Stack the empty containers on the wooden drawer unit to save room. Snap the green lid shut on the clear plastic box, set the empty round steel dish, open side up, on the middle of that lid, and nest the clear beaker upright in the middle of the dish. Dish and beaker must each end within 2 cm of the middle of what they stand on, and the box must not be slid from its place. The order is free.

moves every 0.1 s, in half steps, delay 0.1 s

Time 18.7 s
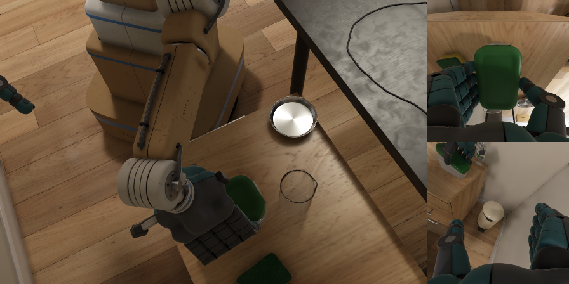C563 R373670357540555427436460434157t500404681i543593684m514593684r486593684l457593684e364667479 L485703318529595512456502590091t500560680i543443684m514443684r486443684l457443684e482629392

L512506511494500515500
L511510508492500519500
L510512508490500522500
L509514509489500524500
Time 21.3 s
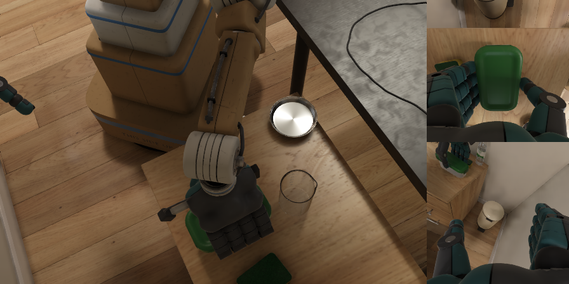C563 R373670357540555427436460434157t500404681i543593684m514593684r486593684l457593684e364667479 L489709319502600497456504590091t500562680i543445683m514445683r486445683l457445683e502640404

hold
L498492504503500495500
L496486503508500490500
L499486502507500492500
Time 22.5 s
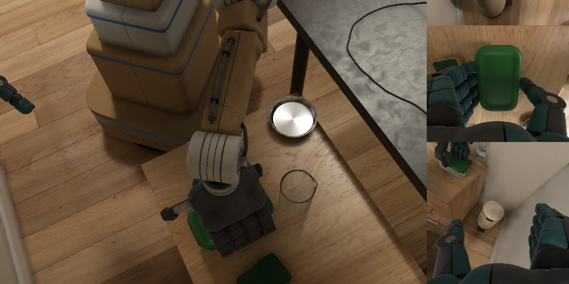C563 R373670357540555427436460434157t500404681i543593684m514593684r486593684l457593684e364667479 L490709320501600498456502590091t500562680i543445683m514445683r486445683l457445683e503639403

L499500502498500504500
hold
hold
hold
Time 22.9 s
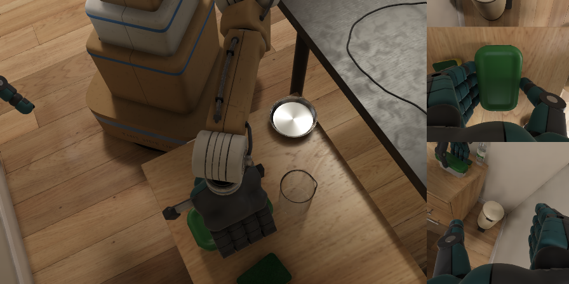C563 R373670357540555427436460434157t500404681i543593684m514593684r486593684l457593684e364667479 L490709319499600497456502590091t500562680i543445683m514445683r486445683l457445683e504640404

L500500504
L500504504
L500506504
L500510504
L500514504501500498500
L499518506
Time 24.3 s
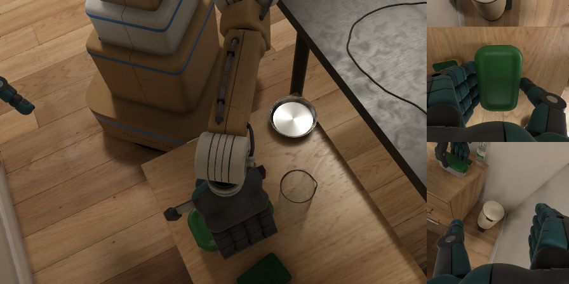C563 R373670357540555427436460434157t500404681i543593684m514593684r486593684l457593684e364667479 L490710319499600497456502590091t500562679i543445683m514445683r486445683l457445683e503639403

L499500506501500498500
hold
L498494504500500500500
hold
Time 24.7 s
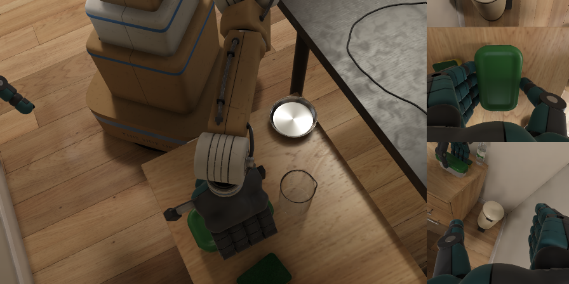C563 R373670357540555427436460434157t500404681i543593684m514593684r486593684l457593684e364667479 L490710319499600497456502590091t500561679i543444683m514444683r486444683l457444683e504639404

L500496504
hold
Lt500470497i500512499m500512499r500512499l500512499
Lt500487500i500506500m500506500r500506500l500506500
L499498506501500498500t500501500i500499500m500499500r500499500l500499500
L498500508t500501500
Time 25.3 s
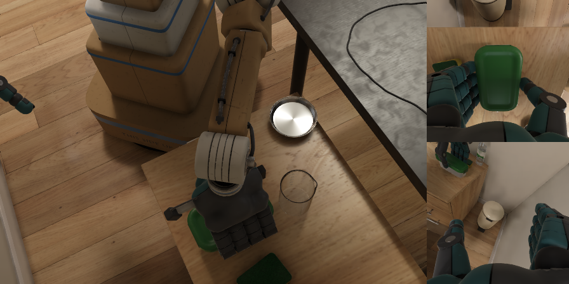C563 R373670357540555427436460434157t500404681i543593684m514593684r486593684l457593684e364667479 L490710319498600497456502590092t500562679i543444683m514444683r486444683l457444683e504640404

L497500505501500498500t500502500i500498500m500498500r500498500l500498500
Lt500502500i500498500m500498500r500498500l500498500
Lt500504500i500496500m500496500r500496500l500496500
L500496504t500509500i500491500m500491500r500491500l500491500
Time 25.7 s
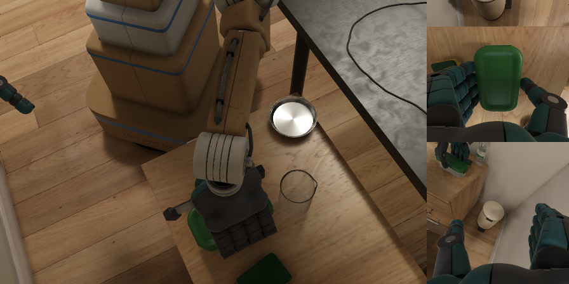C563 R373670357540555427436460434157t500404681i543593684m514593684r486593684l457593684e364667479 L490710319499600498456501590097t500564679i543442683m514442683r486442683l457442683e503640404

Lt500511501i500487500m500488500r500488500l500488500
Lt500508501i500490500m500490500r500490500l500490500
hold
hold
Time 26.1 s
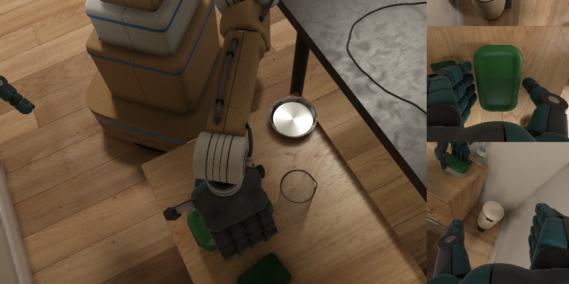C563 R373670357540555427436460434157t500404681i543593684m514593684r486593684l457593684e364667479 L490710320499600498456501590116t500573680i543431683m514431683r486431683l457431683e504640404

hold
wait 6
L498488504
L500478504498498499500
L501466514496492500500
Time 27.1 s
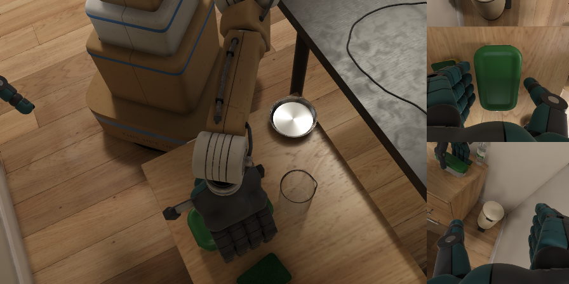C563 R373670357540555427436460434157t500404681i543593684m514593684r486593684l457593684e364667479 L490709320499600498456502590120t500575680i543429683m514429683r486429683l457429683e504640404

L504456530491486500500
L508450548485476499500
L508452564479466500500
L510456574477462501500
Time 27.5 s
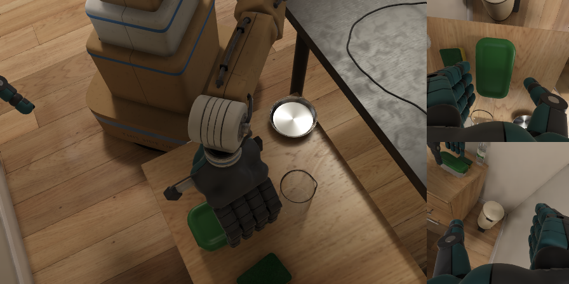C563 R373670357540555427436460434157t500404681i543593684m514593684r486593684l457593684e364667479 L491700327501599488444510582120t500575680i543429683m514429683r486429683l457429683e512644412

L510460578477460501500
L515468577477460501500
L521480578477460501500
L530492578477460501500
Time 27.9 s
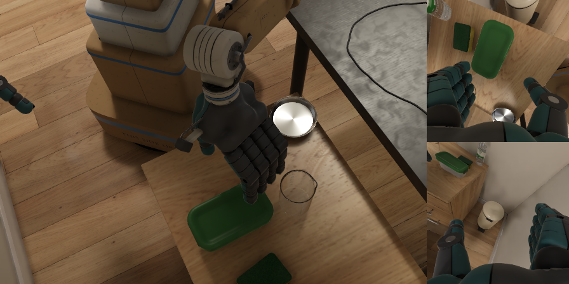C563 R373670357540555427436460434157t500404681i543593684m514593684r486593684l457593684e364667479 L495693343507595471422524558120t500575680i543429683m514429683r486429683l457429683e527650431

L536500577477458501500
L537506577475458500500
L537506577475460500500
L541510575476460498500
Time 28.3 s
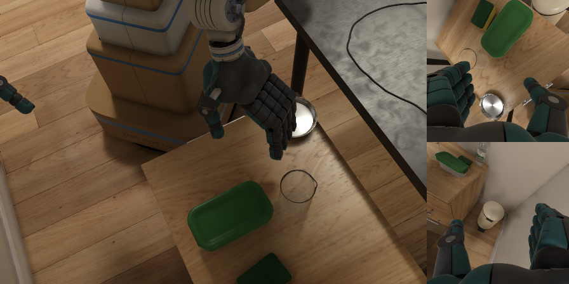C563 R373670357540555427436460434157t500404681i543593684m514593684r486593684l457593684e364667479 L503693359518589457409531526120t500575680i543429683m514429683r486429683l457429683e535653452

L541514570476458498500
L545520563476458498500
L551526557476460498500
L555534550474460497500
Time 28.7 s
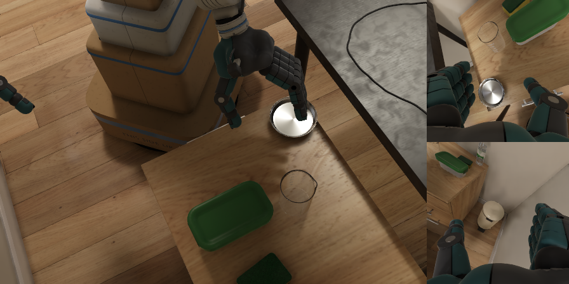C563 R373670357540555427436460434157t500404681i543593684m514593684r486593684l457593684e364667479 L513697373533580450406533491120t500575680i543429683m514429683r486429683l457429683e533658475

L553538545473460499500
L542540536476460498500
L527540526476462498500
L513532514480470498500
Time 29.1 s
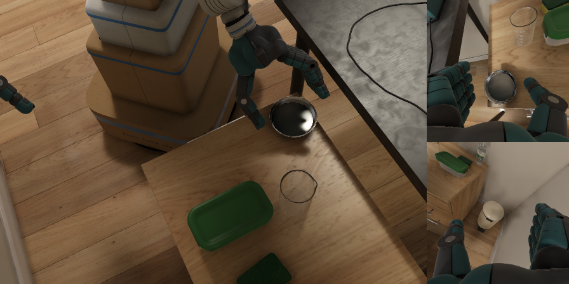C563 R373670357540555427436460434157t500404681i543593684m514593684r486593684l457593684e364667479 L523706382549570448414528457120t500575680i543429683m514429683r486429683l457429683e524661492

L503522506488478498500
L499510502494488499500
hold
hold
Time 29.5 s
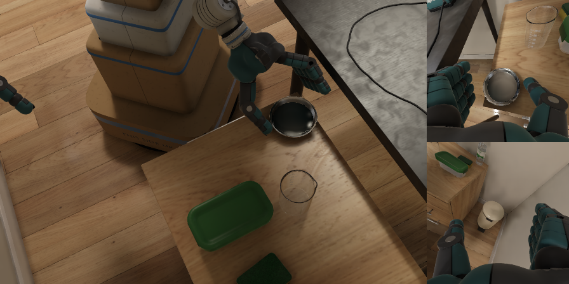C563 R373670357540555427436460434157t500404681i543593684m514593684r486593684l457593684e364667479 L525711383556566450421525443120t500575680i543429683m514429683r486429683l457429683e514665495

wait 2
L500498500
L501500498
L505500496
L506500494
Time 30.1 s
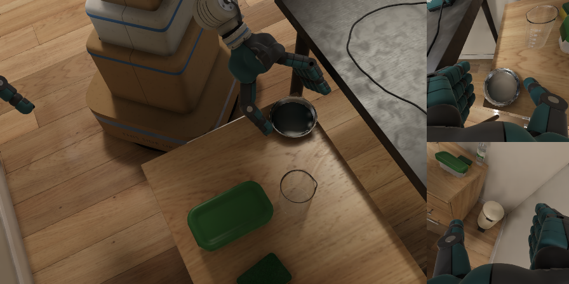C563 R373670357540555427436460434157t500404681i543593684m514593684r486593684l457593684e364667479 L525711382556566450421525444120t500575680i543429683m514429683r486429683l457429683e514665494

L506502494
L504502493
L504502493
L505500496
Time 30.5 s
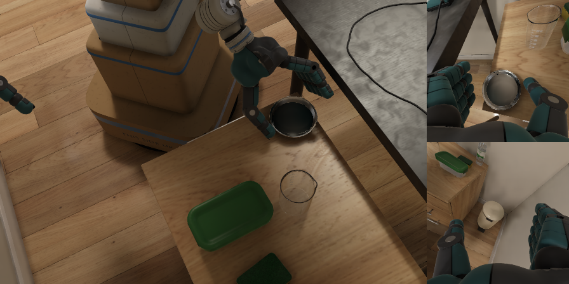C563 R373670357540555427436460434157t500404681i543593684m514593684r486593684l457593684e364667479 L526712381556566450421525444120t500575680i543429683m514429683r486429683l457429683e516664493

L505502496
L505502496
L505504496498500499500
L505504498
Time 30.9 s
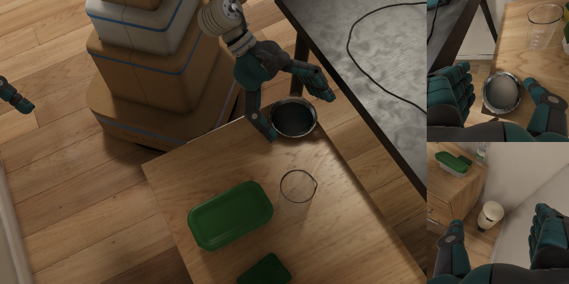C563 R373670357540555427436460434157t500404681i543593684m514593684r486593684l457593684e364667479 L527713379556566450421525444120t500575680i543429683m514429683r486429683l457429683e517664491

L504504497
L504504497
L503506499
L501506503
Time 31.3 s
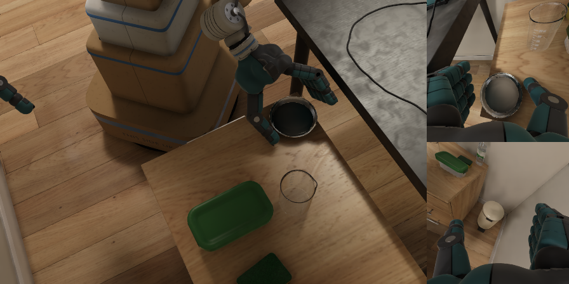C563 R373670357540555427436460434157t500404681i543593684m514593684r486593684l457593684e364667479 L528715378557565450421525443120t500575680i543429683m514429683r486429683l457429683e518664490

L499506502
L497508501
L497508501
L499508502
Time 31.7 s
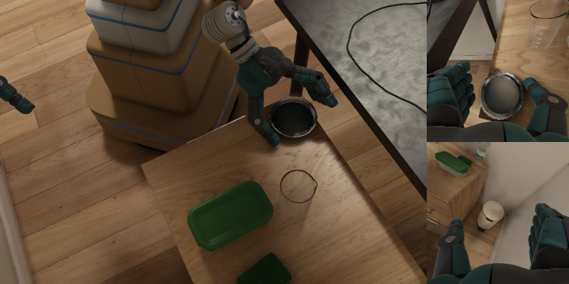C563 R373670357540555427436460434157t500404681i543593684m514593684r486593684l457593684e364667479 L529717378557565450421525443120t500575680i543429683m514429683r486429683l457429683e517664490

L501496503
hold
hold
hold
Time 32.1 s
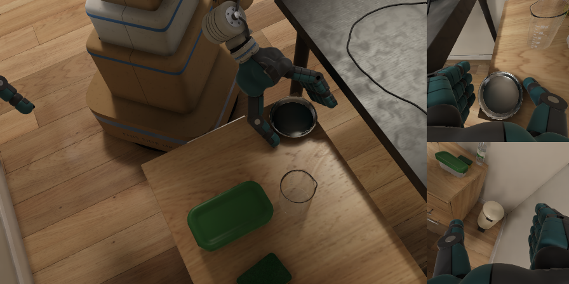C563 R373670357540555427436460434157t500404681i543593684m514593684r486593684l457593684e364667479 L529718378556565449421524443119t500574681i543429683m514429683r486429683l457429683e517664490

hold
hold
L499492502
L499488502
hold
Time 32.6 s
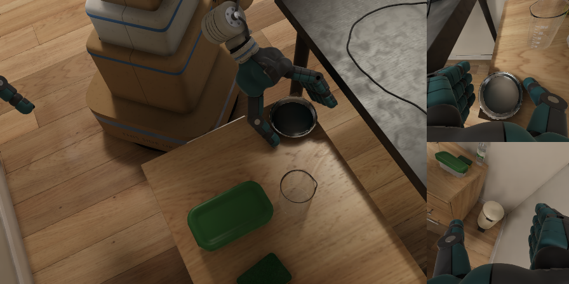C563 R373670357540555427436460434157t500404681i543593684m514593684r486593684l457593684e364667479 L529717378557565450421524443120t500574681i543429683m514429683r486429683l457429683e517664490

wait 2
Lt500495500i500506500m500506500r500506500l500506500
Lt500489500i500511500m500511500r500511500l500511500
Lt500489500i500512500m500512500r500512500l500512500
Lt500489500i500512500m500512500r500512500l500512500
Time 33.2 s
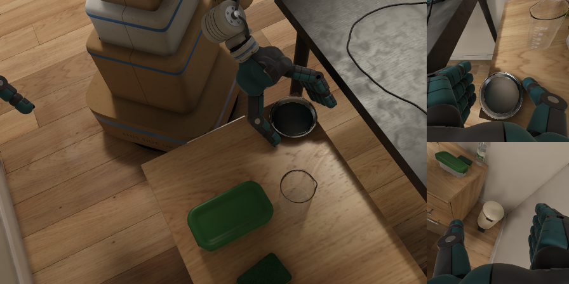C563 R373670357540555427436460434157t500404681i543593684m514593684r486593684l457593684e364667479 L529717378557565450421525443112t500571681i543434683m514434683r486434683l457434683e517664490

Lt500489500i500512500m500512500r500512500l500512500
Lt500500499i500500501m500500501r500500501l500500501
Lt500495500i500499500m500499500r500499500l500499500
Lt500489500i500502500m500502500r500502500l500501500
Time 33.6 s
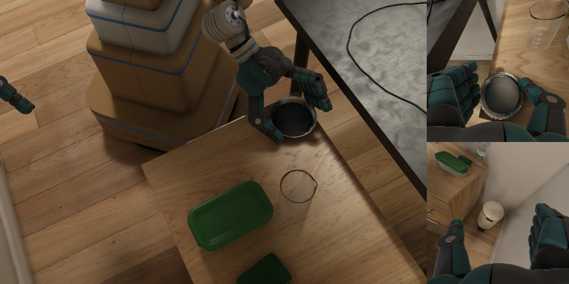C563 R373670357540555427436460434157t500404681i543593684m514593684r486593684l457593684e364667479 L529717378557565450421525443095t500565680i543444684m514444684r486444684l457444684e517664490

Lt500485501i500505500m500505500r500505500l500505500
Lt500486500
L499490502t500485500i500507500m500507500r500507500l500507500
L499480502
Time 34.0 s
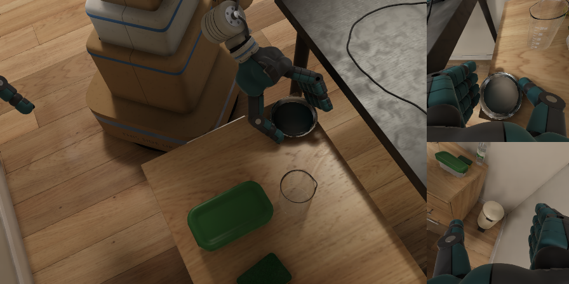C563 R373670357540555427436460434157t500404681i543593684m514593684r486593684l457593684e364667479 L529717378557565450421525443094t500562680i543442684m514443684r486443684l457442684e517664490

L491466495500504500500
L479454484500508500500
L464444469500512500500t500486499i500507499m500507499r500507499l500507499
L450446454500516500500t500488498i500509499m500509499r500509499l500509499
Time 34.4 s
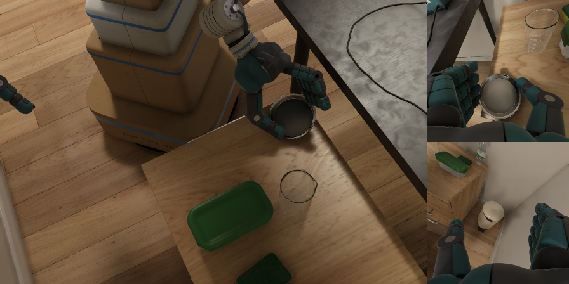C563 R373670357540555427436460434157t500404681i543593684m514593684r486593684l457593684e364667479 L527711376555565448420525446081t500554681i543447684m514447684r486447684l457447684e519664489

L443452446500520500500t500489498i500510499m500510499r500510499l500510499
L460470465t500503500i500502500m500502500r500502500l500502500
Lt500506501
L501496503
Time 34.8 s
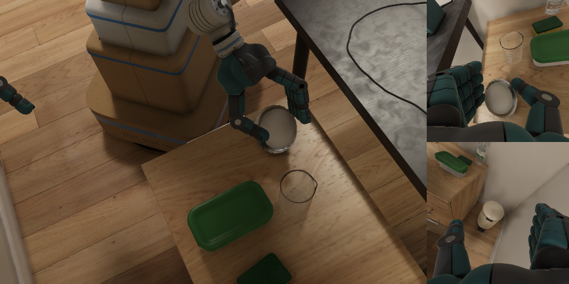C563 R373670357540555427436460434157t500404681i543593684m514593684r486593684l457593684e364667479 L517702367549565442414525455063t500544679i543455683m514455683r486455683l457455683e516666482

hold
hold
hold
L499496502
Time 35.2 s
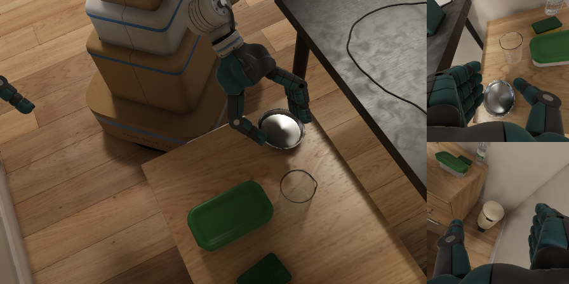C563 R373670357540555427436460434157t500404681i543593684m514593684r486593684l457593684e364667479 L517702367549565442414525455071t500550680i543453683m514453683r486453683l457453683e516666482

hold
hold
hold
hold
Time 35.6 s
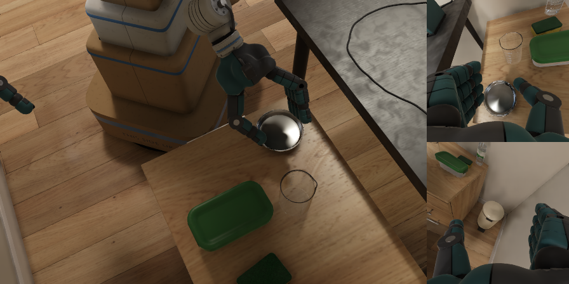C563 R373670357540555427436460434157t500404681i543593684m514593684r486593684l457593684e364667479 L517702367549565442414525455072t500550680i543453683m514453683r486453683l457453683e516666482

Lt500502500i500498500m500498500r500498500l500498500
L501500503t500507500i500493500m500493500r500493500l500493500
L503504504502498501500t500513500i500487500m500487500r500487500l500487500
L503506506504496502500t500517500i500484500m500484500r500484500l500484500
L503506506503496504500t500520500i500482500m500482500r500482500l500482500
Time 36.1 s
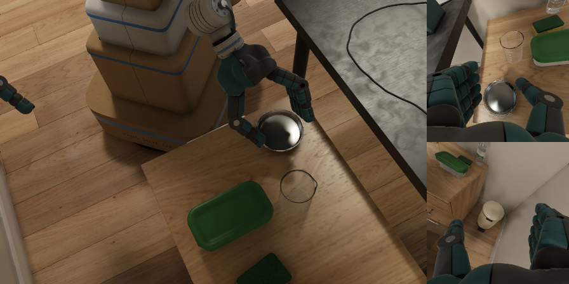C563 R373670357540555427436460434157t500404681i543593684m514593684r486593684l457593684e364667479 L517703367549566443414525455087t500557680i543444683m514444683r486444683l457444683e516666482

L503506504
L504506505502498501500
L504506505504498502500
L503506504503496504500
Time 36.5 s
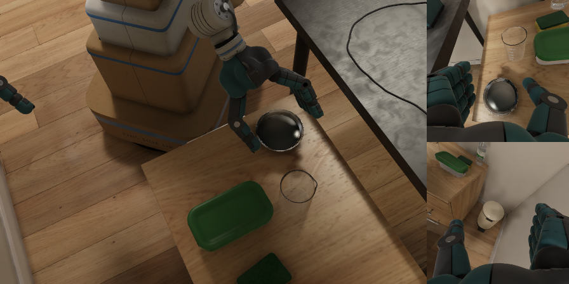C563 R373670357540555427436460434157t500404681i543593684m514593684r486593684l457593684e364667479 L518705368549568446415524453118t500573681i543429683m514429683r486429683l457429683e517666481

L502506505
L503506506502498501500
L503506506504498502500
L504506505503496504500
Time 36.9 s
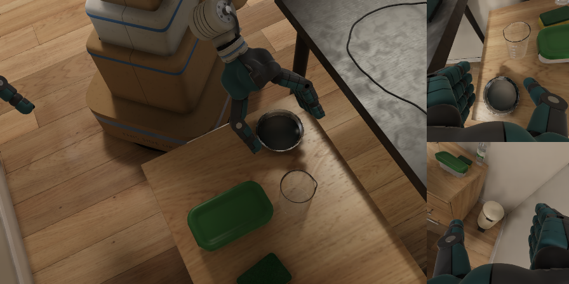C563 R373670357540555427436460434157t500404681i543593684m514593684r486593684l457593684e364667479 L519707369549570448416523452119t500574680i543429683m514429683r486429683l457429683e518665480

L504506505
L503506504502498501500
L502506505502498501500
L501506503
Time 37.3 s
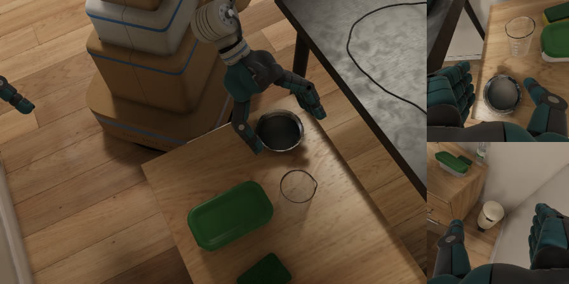C563 R373670357540555427436460434157t500404681i543593684m514593684r486593684l457593684e364667479 L520709369549571450416523450119t500574680i543429683m514429683r486429683l457429683e519665480

L501508503
L499508502
L498508504
L498506504
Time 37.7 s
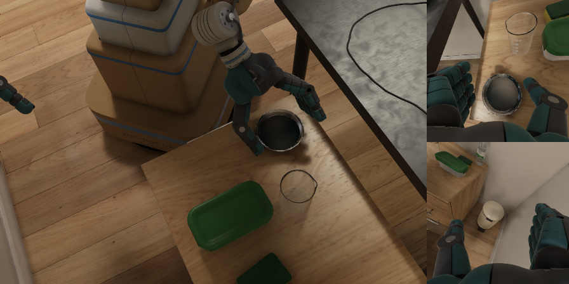C563 R373670357540555427436460434157t500404681i543593684m514593684r486593684l457593684e364667479 L520712369549572450416523450119t500574680i543429683m514429683r486429683l457429683e518665480

L499506502
L499508502
L499508502
L499508502
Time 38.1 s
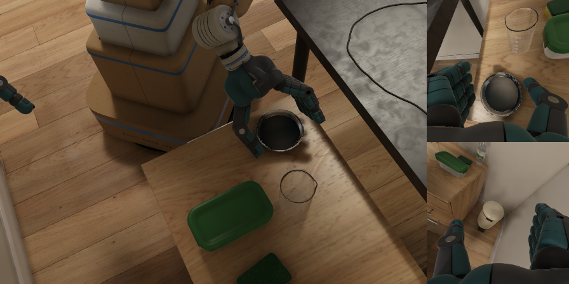C563 R373670357540555427436460434157t500404681i543593684m514593684r486593684l457593684e364667479 L520714369549572450416522450119t500574680i543429683m514429683r486429683l457429683e517666480

L499506502
L499506502
L499508502
L499508502
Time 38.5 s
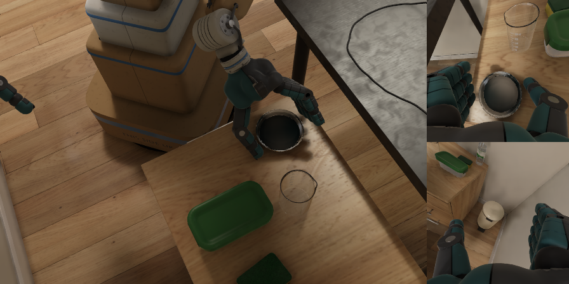C563 R373670357540555427436460434157t500404681i543593684m514593684r486593684l457593684e364667479 L520717369549572450416522450119t500574680i543429683m514429683r486429683l457429683e516666481

L499508502
L499508502
L501496503
hold
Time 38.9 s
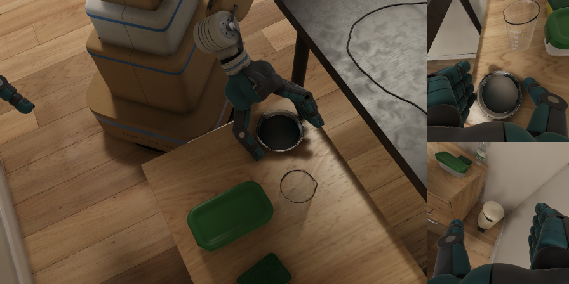C563 R373670357540555427436460434157t500404681i543593684m514593684r486593684l457593684e364667479 L520718369548571449416521450119t500573680i543429683m514429683r486429683l457429683e516666481

hold
hold
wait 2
L498492504
L498490504
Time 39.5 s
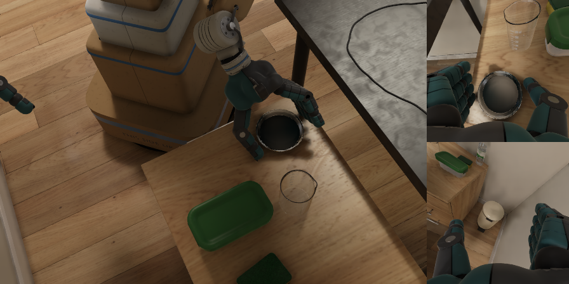C563 R373670357540555427436460434157t500404681i543593684m514593684r486593684l457593684e364667479 L520718369549572450416522450119t500574680i543429683m514429683r486429683l457429683e516666481

L499492502
hold
hold
hold
Lt500495500i500506500m500506500r500506500l500506500
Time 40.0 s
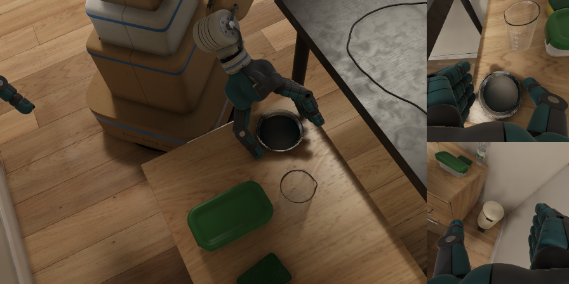C563 R373670357540555427436460434157t500404681i543593684m514593684r486593684l457593684e364667479 L520717369549572450416522450119t500574680i543429683m514429683r486429683l457429683e516666481

Lt500489500i500512500m500512500r500512500l500512500
Lt500488500i500513500m500513500r500513500l500513500
Lt500488500i500512500m500512500r500512500l500512500
Lt500488500i500512500m500512500r500512500l500512500
Lt500498500i500501500m500501500r500501500l500501500
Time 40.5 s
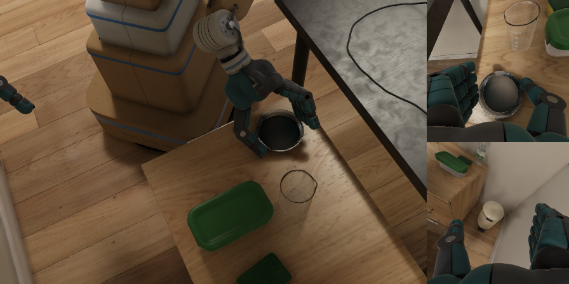C563 R373670357540555427436460434157t500404681i543593684m514593684r486593684l457593684e364667479 L520717369549572450416522450097t500565680i543442683m514442683r486442683l457442683e516666481

Lt500493500i500501500m500501500r500501500l500501500
Lt500486500i500503500m500503500r500503500l500502500
Lt500484500l500504500
Lt500483500i500507500m500507500r500507500l500506500
L499490502l500507500
L499480502
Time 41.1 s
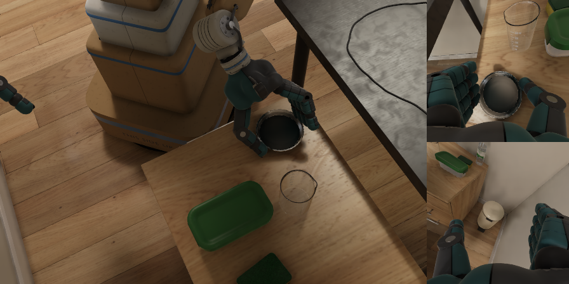C563 R373670357540555427436460434157t500404681i543593684m514593684r486593684l457593684e364667479 L520717369549572450416522450094t500563680i543443683m514443683r486443683l457443683e516666481

L495464497500502500500
L485448490500506500500
L471436475500510500500
L455434462500516500500
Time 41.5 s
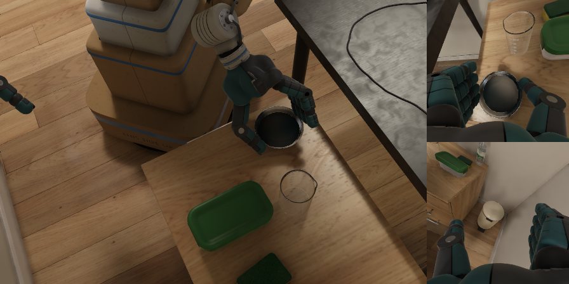C563 R373670357540555427436460434157t500404681i543593684m514593684r486593684l457593684e364667479 L519711368548572449415522452094t500563680i543443683m514443683r486443683l457443683e518666479

L445438450500522500500
L443446441500524500500
L443454433500524500500
L446464425500524500500
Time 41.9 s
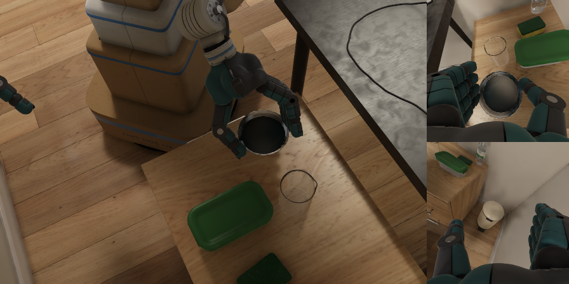C563 R373670357540555427436460434157t500404681i543593684m514593684r486593684l457593684e364667479 L508698357540572443409523465094t500563680i543443683m514443683r486443683l457443683e516667469

L448472419499524502500
L452478417499524502500
L458486415500524500500
L464494412500524500500
